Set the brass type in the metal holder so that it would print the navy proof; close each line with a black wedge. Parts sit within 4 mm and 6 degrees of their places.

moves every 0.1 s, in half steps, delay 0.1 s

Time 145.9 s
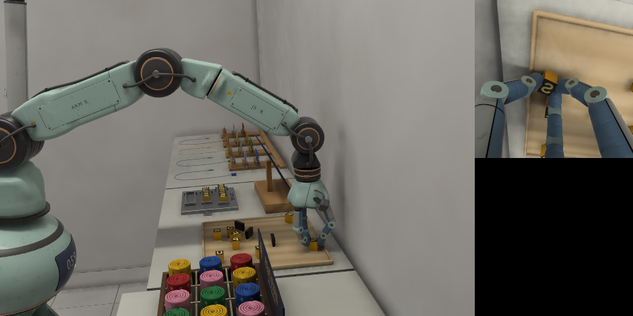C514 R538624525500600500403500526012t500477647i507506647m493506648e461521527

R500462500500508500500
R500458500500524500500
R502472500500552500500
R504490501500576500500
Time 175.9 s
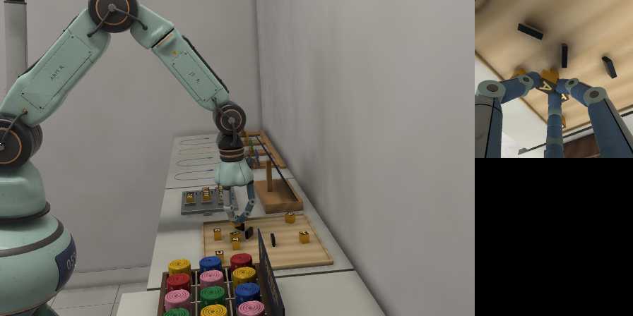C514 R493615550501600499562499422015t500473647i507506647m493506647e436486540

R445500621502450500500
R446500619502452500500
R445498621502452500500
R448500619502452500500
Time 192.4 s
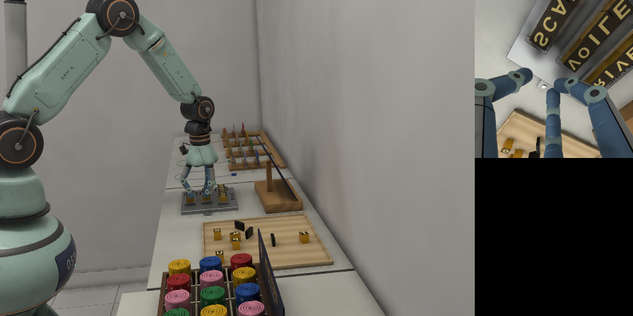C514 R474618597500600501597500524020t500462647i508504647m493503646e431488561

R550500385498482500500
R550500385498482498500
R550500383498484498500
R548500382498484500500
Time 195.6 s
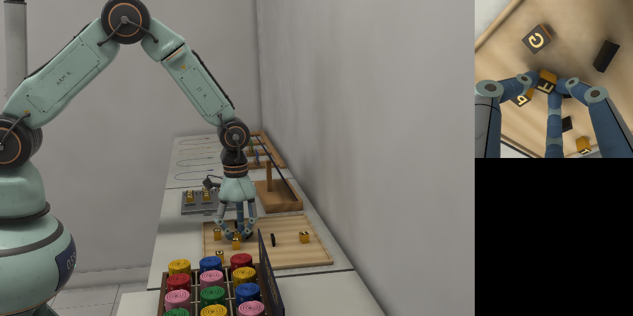C514 R497625543500600500589500546016t500472648i507506647m492506648e444493536

Rt500515494i497492498m503493498
Rt500514492i497490496m503490496
hold
hold
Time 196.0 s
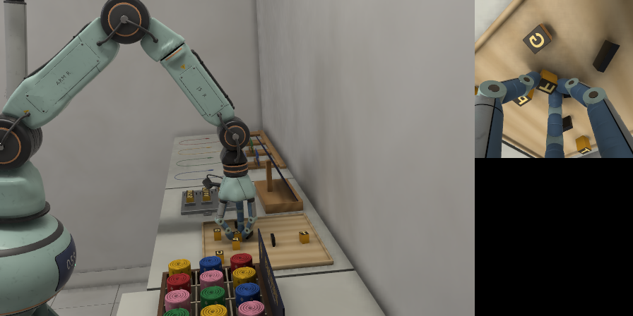C514 R498625543500600500589500546014t500473647i507506648m493506648e444494536

hold
R500488500
R498472502
R493456515500502500500
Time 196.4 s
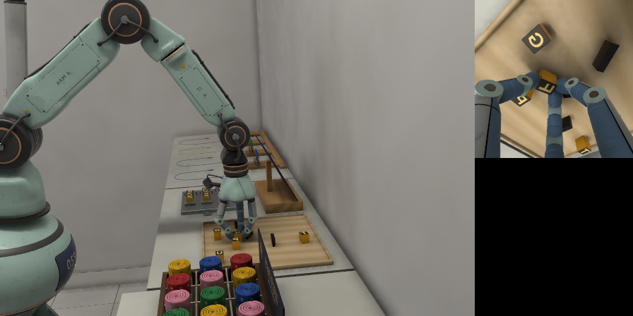C514 R498623543500600500589500546014t500473646i507506648m493506648e443492536

R484452536500504500500
R470466572500510500500
R456486602500514500500
R449498621500516500500
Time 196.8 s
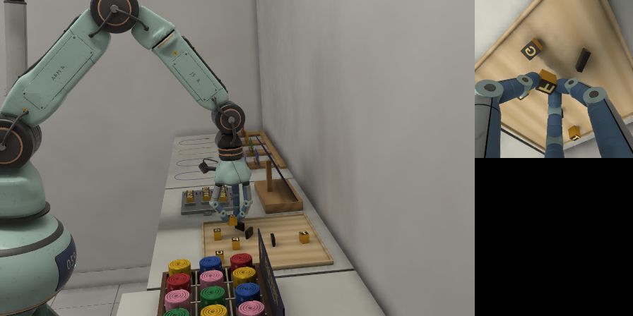C514 R493615554501600500591500541014t500473646i507506648m493506648e436486542

R447500623502516500500
R447500625502516500500
R446500627502516502500
R446500627502516502500
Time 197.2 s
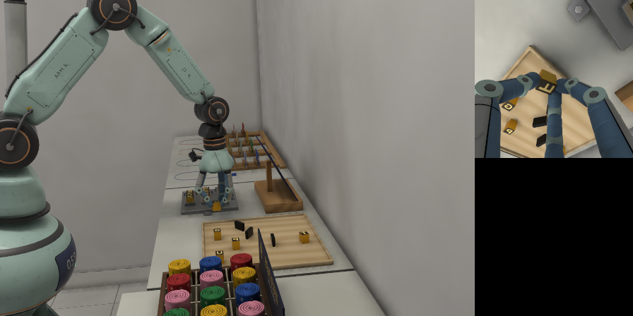C514 R481615581501600500595499530014t500473646i507506648m493506648e431486555

R447500625502516500500
R447500625502516500500
R449500623502516500500
R449500621502516500500
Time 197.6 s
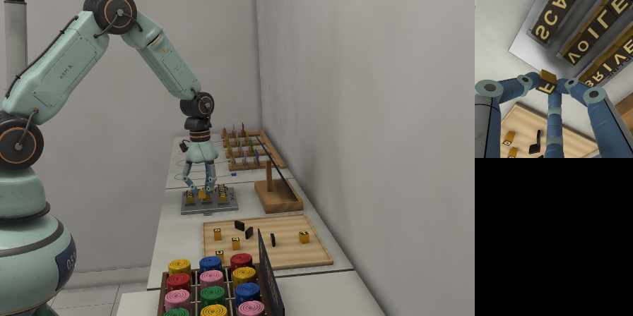C514 R470615608501600499598499518014t500473646i507506648m493506648e427489568

R453502612502516500500
R466502580502512500500
R482502546
R493502517
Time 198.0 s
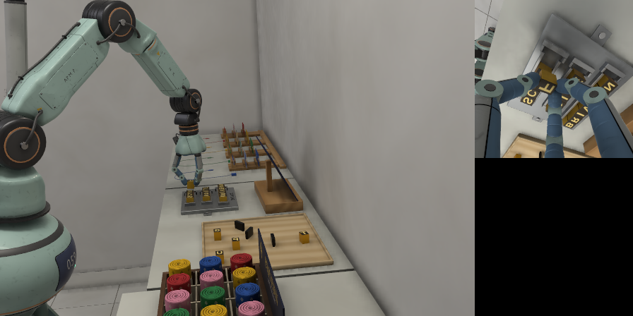C514 R461616630501600500600499508014t500473646i507506648m493506648e424493577

R497500504
hold
hold
R500510498501500496500
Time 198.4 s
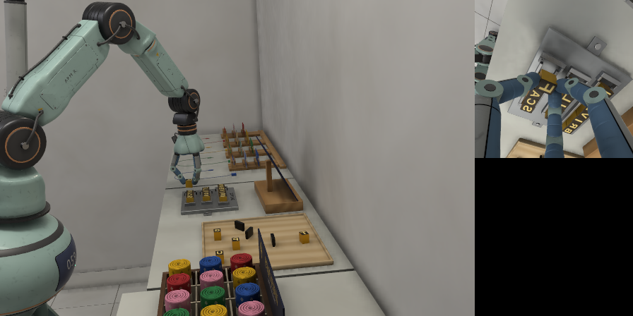C514 R460616630501600500600499509014t500473646i507506648m493506648e423494578

R500518498499500492500
R500522500
R500520500
R500518500
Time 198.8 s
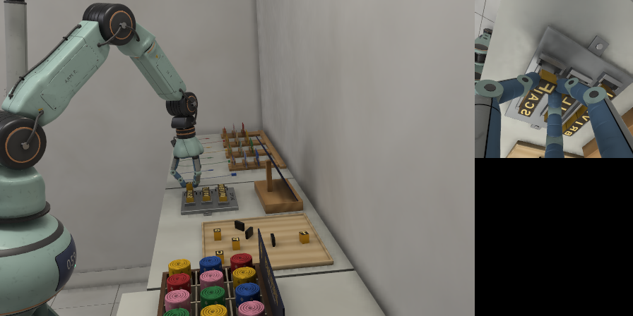C514 R461619630505600500600496509014t500473646i507506648m493506648e424495579

R500516500
R500512500
R500510498
R501506496
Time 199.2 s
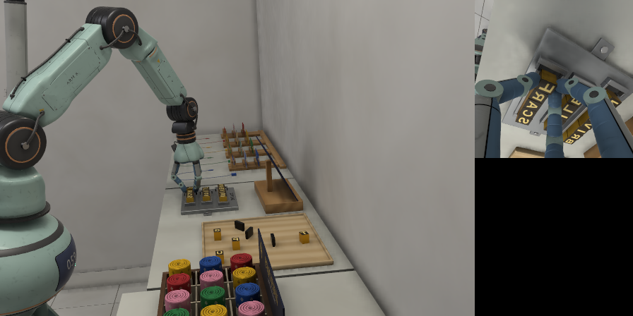C514 R461623630505600500600495509014t500473646i507506648m493506648e425497580

R501502494
Rt500501501i499498499m500498499
Ri499496498m500496498
Rt500502501i499494497m500495497
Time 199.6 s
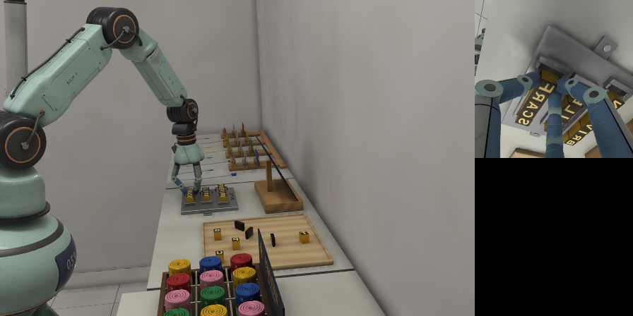C514 R461623629505600500600495509016t500471647i507506647m493506647e425497580

Rt500506500i499493496m501493496
Rt500509498i498493496
Rt500512496m502494498
hold
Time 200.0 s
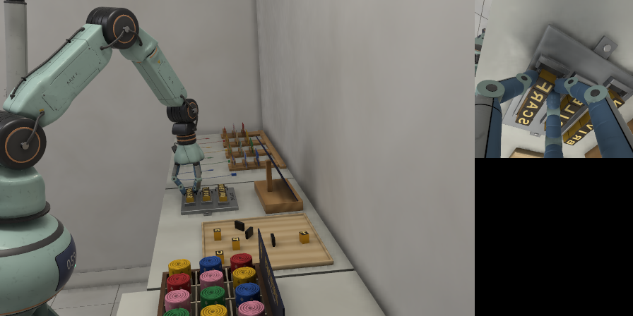C514 R461623629504600500600496509015t500470649i507504645m493504645e425497580

hold
R500496500
R500490502
R500484502
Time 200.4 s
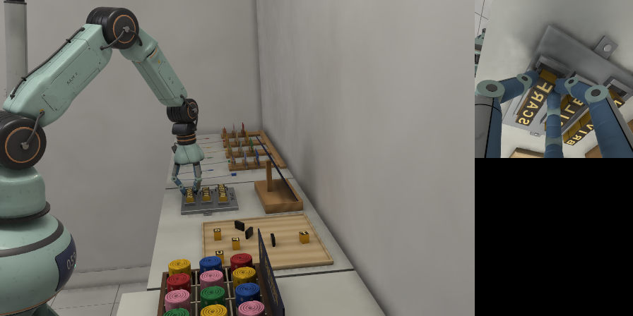C514 R461623629504600500600496509015t500471648i507504645m493504646e424496580

R500478502
R500476502
R499476504
R500482502
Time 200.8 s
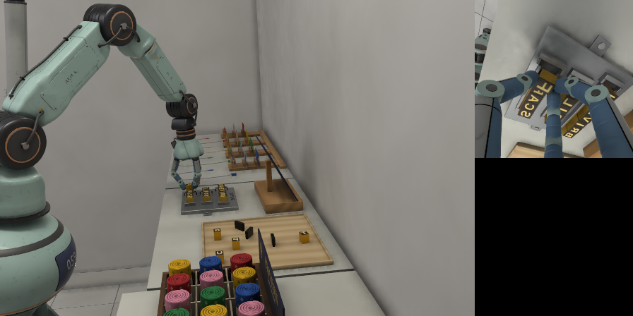C514 R461618630505600500600495509015t500471648i507504645m493504646e423494578

R500486500
hold
hold
hold
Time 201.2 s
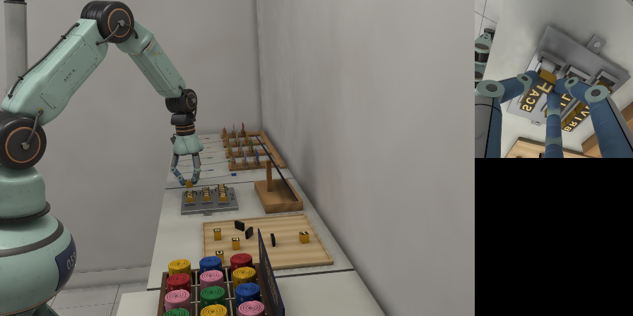C514 R461616630505600500600495509015t500471648i507504645m493504646e423493578

R504510501498500512500
R508522501496498524500
R506526501497498520500
R502522502
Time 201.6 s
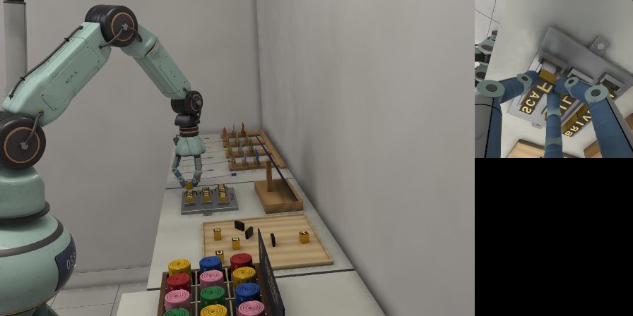C514 R461619630494600498599506509015t500471648i507504645m493504646e427498579

R500516500
R498516500
R500512498
R500510498
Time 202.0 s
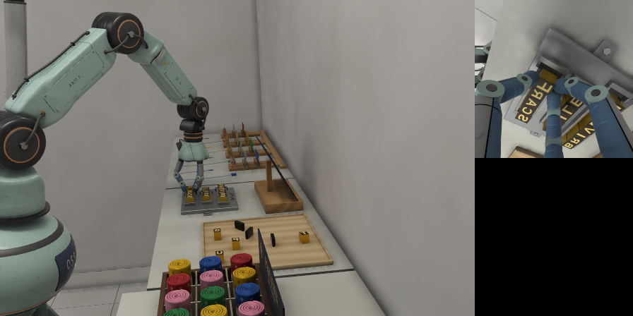C514 R461623630493600498599508509015t500471648i507504645m493504646e428500580

R500506498
R501502496
Rt500505497i499500502m500500502
Rt500507496i497500502
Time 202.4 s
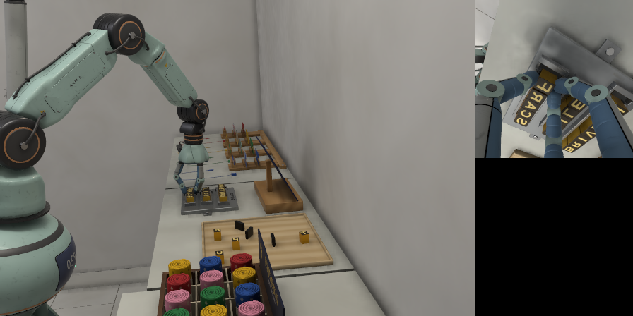C514 R461624629493600498599507509015t500470648i508504646m493504646e428500580

Rt500510494i495499501m500500503
Rt500513493i496499501m500500502
Rt500499497i497498500m500499501
Rt500491498i498496498m500498499
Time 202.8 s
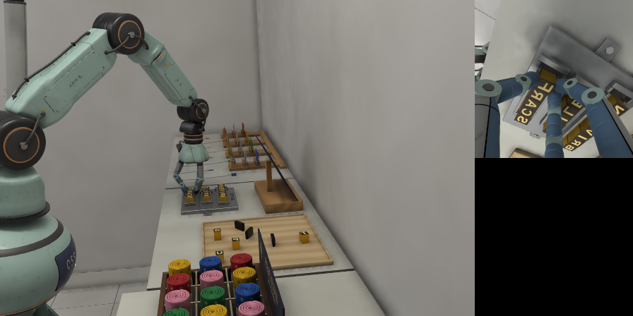C514 R461623630493600498599507509014t500472645i506506648m493506649e428500580

Rt500484500i501496497m500496497
Rt500481501i505497498m498497497
Rt500493502i501499498m500499497
Rt500504502i501501500m500501500
